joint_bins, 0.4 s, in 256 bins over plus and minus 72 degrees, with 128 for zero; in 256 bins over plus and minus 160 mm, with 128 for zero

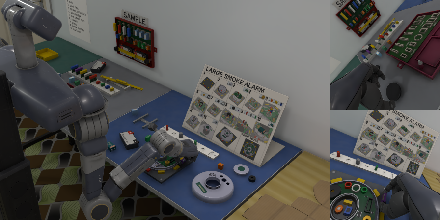R joints 106 7 -86 117 24 -73 1, 450 -269 29, 18 22 -96, 97 -20 13, 9, tips 12 30 124, 15 65 125, 7 44 65, -10 42 58, -21 41 53. L joints 82 72 -61 30 94 -81 -81, 390 676 44, 1 -1 -100, -93 36 -1, 38, tips 15 -10 124, 15 -84 125, 6 -44 74, -10 -40 66, -21 -39 59. Torso joints 551. Base. Camera -545 -1124 1070, 61 59 -53, 69 -73 -1

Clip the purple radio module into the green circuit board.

121 133 131 127 128 128 132 0 128 128 128 128 128 128 128 128 129 128 128 128 128 128 128 128 128 128 128 128 128 128 102 128 128 128 128 128 128 128 128 128 128 128 128 128 128 128 128 128 128 128
